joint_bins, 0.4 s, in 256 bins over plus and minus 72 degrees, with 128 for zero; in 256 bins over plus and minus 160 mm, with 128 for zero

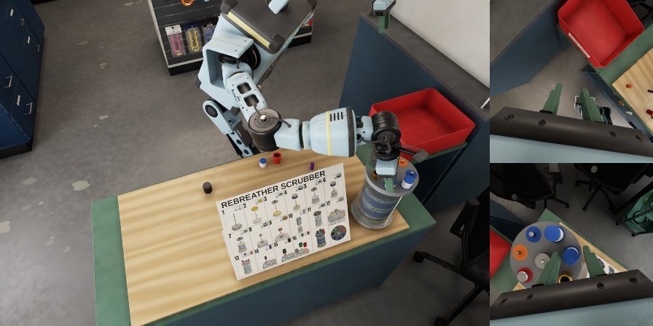R joints 116 48 -76 70 79 -82 15, 675 -387 290, 36 4 -93, 11 -99 0, 44. L joints 148 67 -97 120 100 -91 45, 453 312 372, 25 -4 -97, -14 -99 0, 34. Torso joints 401. Base. Camera 597 -1059 1084, -34 53 -78, 87 49 -5

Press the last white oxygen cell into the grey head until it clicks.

129 128 129 128 128 127 128 101 129 127 129 127 129 127 129 80 128 128 128 128
